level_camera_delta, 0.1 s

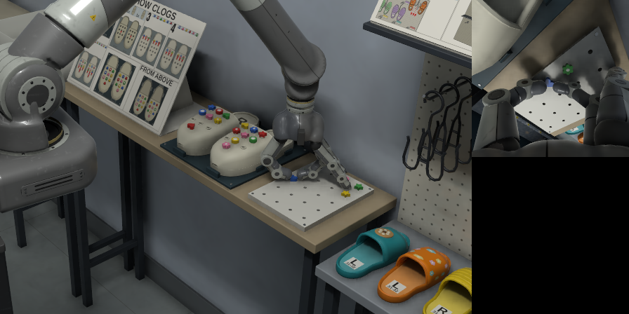R 166 932 1516, 1 100 1, 100 -1 2, 10, tips 0 -19 158, 30 111 168, 0 14 160, -30 113 167. Camera 941, 2 50 86, 100 -4 0

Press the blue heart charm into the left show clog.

R499500500500500501490t500503498i500501499m500495498r500493504
